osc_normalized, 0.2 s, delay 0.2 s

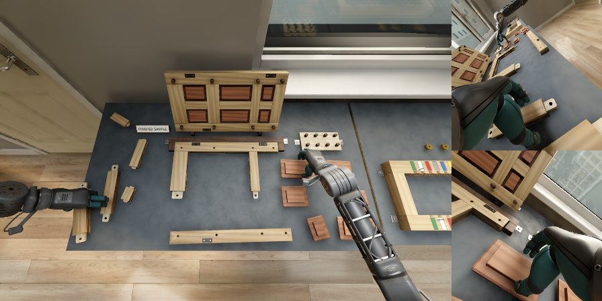R 438 -310 42, 0 0 -100, 100 -3 0, 56, tips 15 11 124, 24 82 125, 6 83 125, -10 40 66. L 286 480 63, 0 0 -100, -17 99 0, 62, tips 15 -8 124, 24 -85 125, 7 -85 125, -10 -40 66. Base. Head 0 69. Camera 216 0 786, 36 0 -93, 0 -100 0

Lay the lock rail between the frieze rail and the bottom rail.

[0.000, 0.000, 0.000, 0.000, 0.000, 0.000, -0.17, 0.000, 0.000, 0.000, 0.000, 0.000, 0.000, 0.000, 0.000, 0.000, 0.000, 0.000, 0.000, -0.008, 0.128, -0.046, 0.008, 0.011, 0.023, -0.28, 0.000, 0.000, 0.000, 0.000, 0.000, 0.000, 0.000, 0.000, 0.000, 0.000, 0.000, 0.000, 0.000, 0.000, 0.000, 0.000, 0.000]
